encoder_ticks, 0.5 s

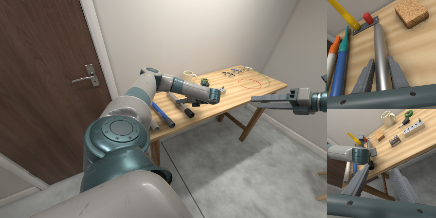R joints 90 -7 -91 44 144 -57 158, 681 309 1036, -20 83 -52, 75 -21 -63, 62. L joints 70 63 -88 93 44 -116 -71, 510 669 850, -25 77 -58, 93 3 -37, 35. Torso joints 662. Camera 94 79 1396, 33 68 -65, 90 -44 0
3074,1964,1009,2550,3686,1397,3851,62,2842,2768,1044,3109,2545,730,1242,35,662

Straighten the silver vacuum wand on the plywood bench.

3074,1963,1009,2550,3686,1396,3850,62,2843,2769,1042,3111,2544,733,1244,50,662
